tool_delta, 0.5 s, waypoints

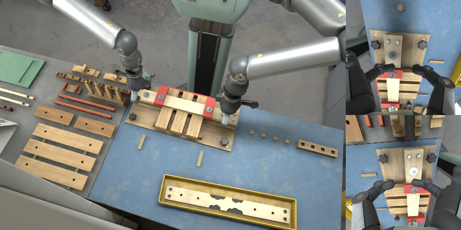R -162 942 568, 1 100 0, 29 0 96, 34, tips 0 -27 129, 23 102 130, 0 25 130, -23 101 131. L 183 941 461, 0 100 -1, -30 -1 -95, 34, tips 0 27 129, 23 -101 131, 0 -25 131, -23 -103 129. Base. Camera 1064, -3 90 44, 100 3 0

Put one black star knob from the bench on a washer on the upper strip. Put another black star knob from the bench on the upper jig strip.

R504483497500500500499t500500500i500501499m500500500r500503498 L504517498500500500499t500500500i500499499m500500500r500500500 B500500500
